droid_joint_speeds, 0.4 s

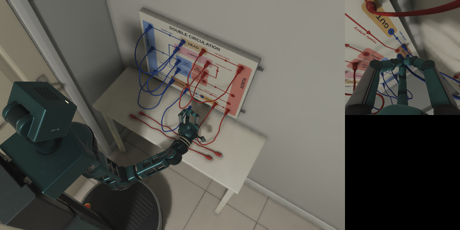R joints 31 3 106 -106 34 0, 572 -71 134, 78 61 -16, -61 69 -38, 5, tips 0 -9 150, 10 6 151, -10 6 151. Torso joints 515. Base. Camera 30 -455 1262, 37 33 -87, 64 -76 -2

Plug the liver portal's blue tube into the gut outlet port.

[-0.16, 0.33, -0.41, -0.19, -0.10, -0.08, 1.00, 0.000, 0.000, 0.000, 0.000, 0.000, 0.000, 0.000, 0.000, 0.000, 0.000, 0.000, 0.000, 0.000]
